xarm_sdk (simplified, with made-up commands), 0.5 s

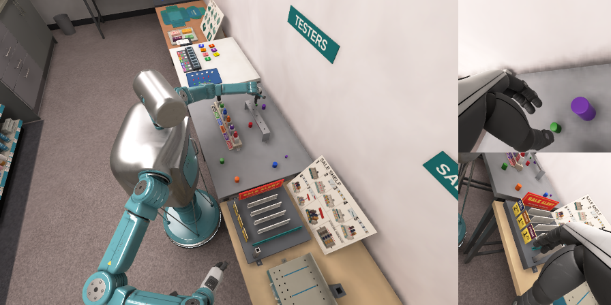R 280 -484 188, 0 0 -100, 51 86 0, 96, tips 15 -12 123, 24 105 124, 4 106 125. L 494 647 58, 2 6 -100, -33 -94 -6, 38, tips 15 -20 125, 23 -74 125, 6 -73 125. Base. Camera 355 -535 1114, -4 56 -83, 100 4 -2
right.set_servo_cartesian([279.9, -484.1, 187.8, -179.9, 0.0, 149.7])
right.set_gripper_position(850)
right.move_thumb(15.1, -12.0, 123.1)
right.move_index(24.0, 105.3, 124.4)
right.move_middle(4.2, 106.3, 125.3)
left.set_servo_cartesian([494.1, 646.7, 58.5, -176.6, 0.0, -19.3])
left.set_gripper_position(338)
left.move_thumb(14.9, -20.3, 124.6)
left.move_index(23.4, -73.6, 125.0)
left.move_middle(6.3, -73.4, 125.1)
base.move(0.0, 0.0, 0.0)

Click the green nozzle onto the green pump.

right.set_servo_cartesian([279.9, -484.0, 188.0, -180.0, 0.0, 149.6])
right.move_thumb(15.0, -12.0, 123.1)
right.move_index(23.2, 105.6, 124.3)
right.move_middle(4.1, 106.3, 125.3)
left.set_servo_cartesian([493.8, 646.8, 49.3, -176.4, -0.2, -19.2])
left.set_gripper_position(227)
left.move_thumb(14.9, -30.3, 124.6)
left.move_index(23.4, -66.6, 125.0)
left.move_middle(6.3, -65.4, 125.1)
base.move(0.1, 0.0, 0.0)
